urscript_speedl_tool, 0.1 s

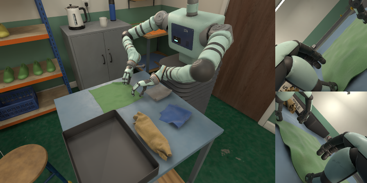R -74 551 817, -18 87 -47, -30 -50 -81, 39, tips 13 13 104, 18 65 105, 4 65 105. L -9 550 699, -45 87 -22, 77 50 39, 40, tips 13 -12 105, 18 -65 105, 3 -65 106. Base. Camera 576, -1 60 80, 100 1 0

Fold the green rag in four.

speedl(in_tool([-0.008, 0.033, -0.042, 0.05, 0.00, 0.05]), a=5) # right
rq_move(111) # right
set_thumb([0.000, 0.000, 0.000]) # right
set_index([0.000, 0.000, 0.000]) # right
set_middle([0.000, 0.000, 0.000]) # right
speedl(in_tool([-0.001, -0.031, -0.035, 0.00, 0.00, 0.00]), a=5) # left
rq_move(114) # left
set_thumb([0.000, 0.000, 0.000]) # left
set_index([0.000, 0.000, 0.000]) # left
set_middle([0.000, 0.000, 0.000]) # left
set_base([0.000, 0.000, 0.00])
